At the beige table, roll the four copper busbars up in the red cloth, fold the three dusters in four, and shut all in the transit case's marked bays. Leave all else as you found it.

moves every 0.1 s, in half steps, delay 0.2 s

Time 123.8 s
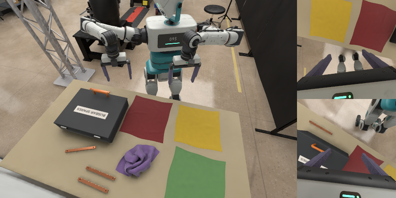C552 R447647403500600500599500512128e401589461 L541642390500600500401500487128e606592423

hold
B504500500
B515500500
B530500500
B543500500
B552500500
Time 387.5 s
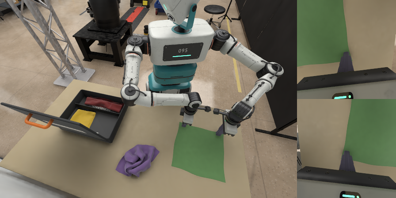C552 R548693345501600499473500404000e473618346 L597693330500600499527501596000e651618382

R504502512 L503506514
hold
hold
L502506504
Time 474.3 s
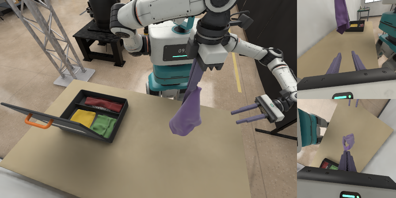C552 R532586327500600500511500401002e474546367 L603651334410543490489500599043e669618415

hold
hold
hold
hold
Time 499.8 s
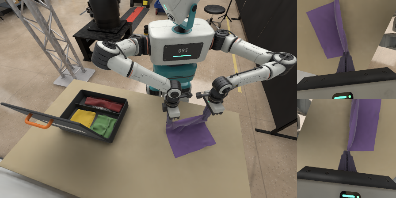C552 R522672338501600494516494401002e455570353 L575674345501600496484505599002e644598374

R507500471504492501500 L507502483508494503500
R507500471506492502500 L507504483511494502500
R507500471505494503500 L507506483511494502500
R508502469503494502500 L508506481509494504500
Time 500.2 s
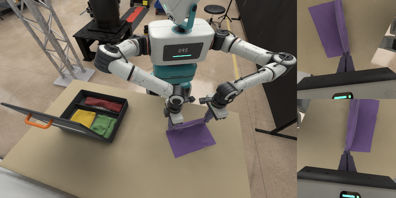C552 R524671331501600498521498402002e457573352 L576674342499600502479498598002e643598373

R508502469504494501500e519508493 L507508483509494504500
R507500471504496501500 L505510484511494502500
R506502473503496502500 L504510483511496502500
R509504472503496502500 L505510484509496504500
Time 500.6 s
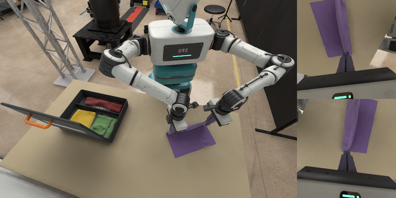C552 R525671326499600502525502403002e461576350 L577675338497600509475490596002e642600372

R509504472503498502500 L505510484509496504500
R509508472503498502500 L505510484511498502500
R509512472504498501500 L504510486511498502500
R508516474504498501500 L504512486508498503500
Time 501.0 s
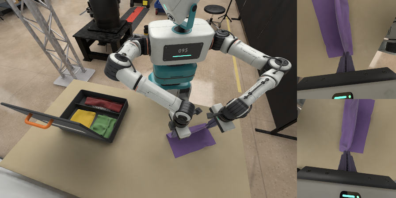C552 R527672319498600506528506404002e466579348 L578678334494598518472481594002e639602370

R508516474502498501500 L504514486508498503500
R508518477502498501500 L504512486511498502500
R508522477502498501500 L503512488511498502500
R506522476502500501500 L505514489508500503500
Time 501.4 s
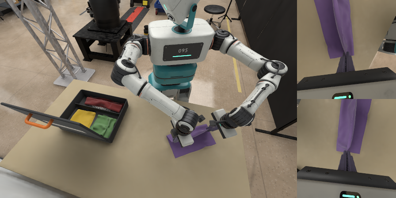C552 R528675313497600509529510405002e471584346 L579680331492597525471474592002e636605368

R507520478503500502500 L505516489508500503500
R506520480 L505514489508500503500
R505524482503500499500 L502516489509500504500
R505524482504500501500 L504516491511500502500
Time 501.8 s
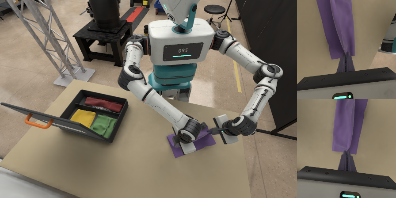C552 R530679308496599511530512405002e477590345 L580683329490594532471467590002e632608365

R507524483 L504516491509500501500
R505526484502500501500 L504518491506500502500
R504526486502500501500 L503516492508500503500
R503524488 L502514494506500502500
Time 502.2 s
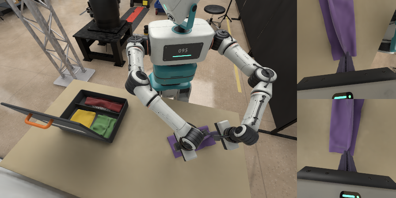C552 R531684304496599515530515406002e483597344 L581686326488591539472460587002e626611363

R501520491501498503500 L502512497504500501500
R502512494 L502508497503500502500
R501508496500500500500 L504506498
R499504497
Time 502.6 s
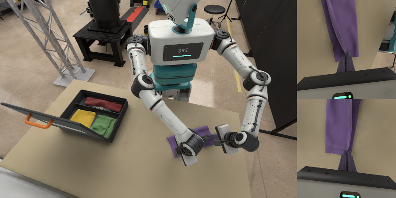C552 R532690301495599516530517406002e489603345 L581690325487589544473454585002e621614362

L500500500
hold
hold
R497502501 L499500502
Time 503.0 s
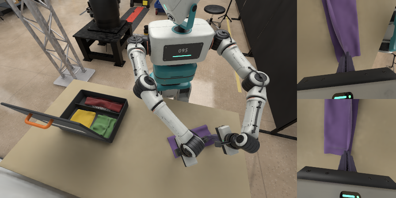C552 R533691301495599516530517406002e490604345 L581691324486589544473454584002e620615362

R496504502502500501504 L499502504500500500510
R498506503 L499502504500500500505
R499506504500500500511 L501500503500500500514
R497502501 L501496498
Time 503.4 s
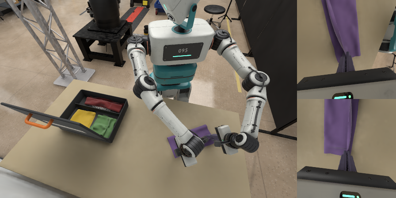C552 R532692301495598517530518406002e490604345 L581691325486589544473454584002e621615362

R499496497497500501500 L503492492496500499500
R503494492494500498500 L504488483486500496500e516476501
R506494487491500496500 L508486477478500493500
R505494484491500496500 L509486472475500491500
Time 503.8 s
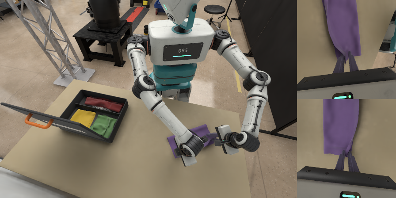C552 R532692301495599515530516406013e489604345 L582690324487590542473456586016e622614362

R507494483491500496500 L510488471474500492500
R508492481488500497500 L510488471474500492500
R507490483488500497500 L509488475475500491500
R502488489492500497500 L509486482480500494500
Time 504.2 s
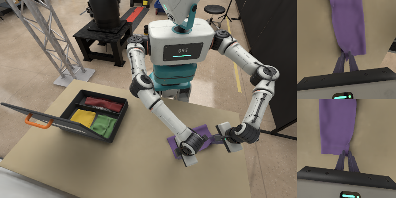C552 R533690297498600508530508405013e486601345 L584687318493597523470476592016e628608364

R501486496497500498500 L509486489486500496500
R502484501497500498500 L510486495489498498500
R502482504 L511484498491500496500
R503478507497500501500 L510482499492500497500
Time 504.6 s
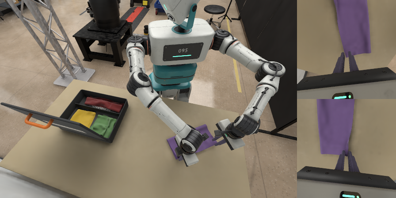C552 R534688295499600503530503405013e484598344 L585684314497599510470489595016e633605366

R502476511 L507482500494500498500
R501478510498500499500 L506484502
R501482510 L504486505
R502488508 L504490505500500500500
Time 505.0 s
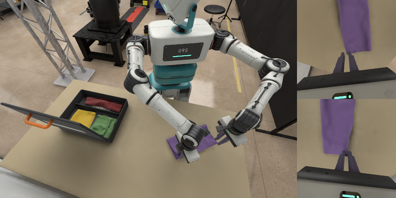C552 R535683297499600500530500405013e481594344 L588680314499600503469496595016e636602368

R501492506 L503494502
hold
hold
hold
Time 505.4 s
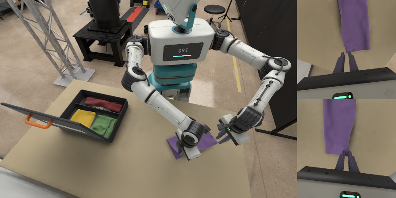C552 R535680299500600500530500405013e480591345 L588678315499600503469497595016e638601369

R500502500 L499500502
R500506500
R500510500e507498500
R497514501
R496518499
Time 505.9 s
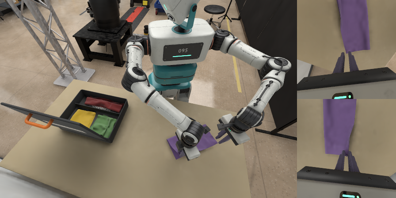C552 R535681299500600500530500405013e480591345 L588678315499600503469497595016e638601369

R496524499
R497526498502500501500
R496528499503500502503
R494528501506500502500
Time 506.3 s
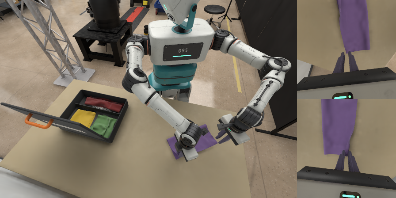C552 R534685298500600500530500405013e480593344 L588678315499600503469497595016e638601369

R496524502508500503527
R499514502
R500504500500500500516
R499492502
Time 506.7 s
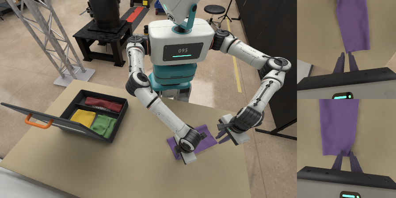C552 R533691299498600505530505405026e483598344 L588678315499600503469497595016e638601369

R501482503
R502474504498500499500
R501470506498500499504
R502472508498502499500
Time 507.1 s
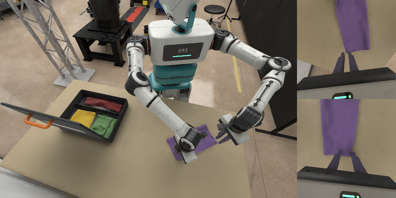C552 R533689299498600505530505405042e482597344 L588678315499600503469497595016e638601369

R505476510497506501500
R506480513497512501500
R505482515497514498503
R503486514497514498500
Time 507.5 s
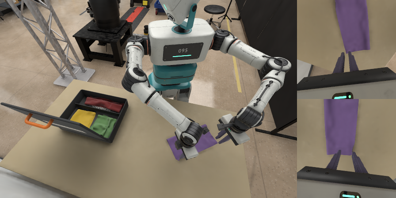C552 R534683301499600502527503404046e480592344 L588678315499600503469496595016e638601369

R504490512498514499500
R503494509500512500500
R501496506500508500500
R501498503
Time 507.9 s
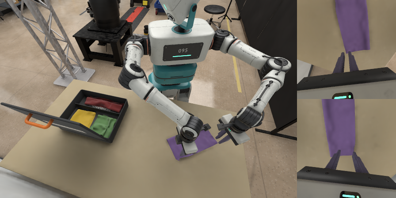C552 R535680304500600500516500401049e477588345 L588678315499600503469497595016e638601369

hold
hold
R503500502500502500503 L502498501
R505500503500506500505 L504496501
R510498507500510500500 L509496504498500499500
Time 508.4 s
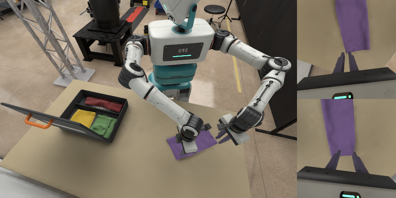C552 R535680305500600500514500401049e477587345 L588678315499600503469497595016e638601369

R515498510500514500509 L513494506498502499503
R519498515500520500500 L517492507498502499500
R522498517500524500504 L521490509498502499500
R524498518500526500500 L522490510498502499500e519488515
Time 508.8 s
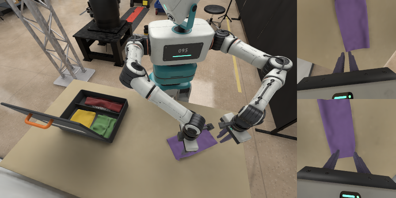C552 R537679306500600500506500400058e478586345 L590677316500600503470497595016e640600370

R521498519500528500504 L525490509498504499503e519488515
R521498519500528500500 L522490510e521492519
R518498519500528500504 L522490510498502499500
R517500521500528500500 L523490508498504499500
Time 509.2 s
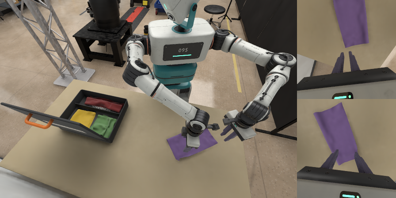C552 R543679310500600500484500401066e482585346 L596675318500600501472499596020e644598373

R516498520500528500504 L522492510
R510500521500526500500e509486504 L522494510500504500500
R507500522500526500503e507484504 L523494508500504500503
R507502522500528500500e507486504 L523492508500504500500
